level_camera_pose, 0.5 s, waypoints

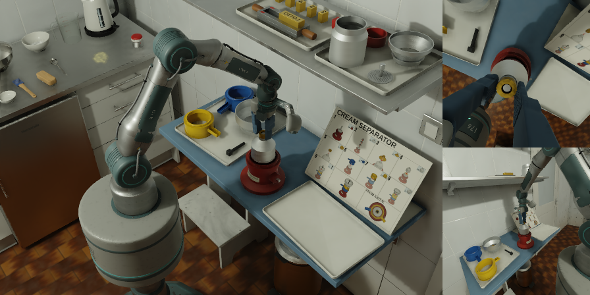R 118 1208 1408, 2 100 1, 76 -1 -65, 34. Base. Camera 1449, -3 67 74, 100 4 0
R530802602502600501576499435034 B500500500

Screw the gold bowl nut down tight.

R529802602500600500567500425049
